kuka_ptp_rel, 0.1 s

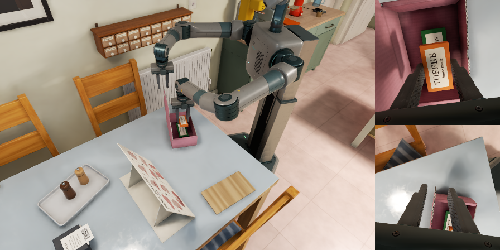R joints 89 19 -86 81 -95 101 -25, 674 -100 255, -1 -14 -99, -100 5 1, 39. L joints 85 26 -101 99 83 -78 -18, 593 93 123, 0 0 -100, -100 3 0, 49. Torso joints 754. Base. Camera 834 1105 1100, -19 -69 -70, -97 24 2

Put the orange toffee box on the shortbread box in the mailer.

L: PTP_REL {A1 -1.03, A2 -0.40, A3 -0.59, A4 -0.93, A5 -0.90, A6 0.94, A7 -0.20}
L: GRIP(44.4)
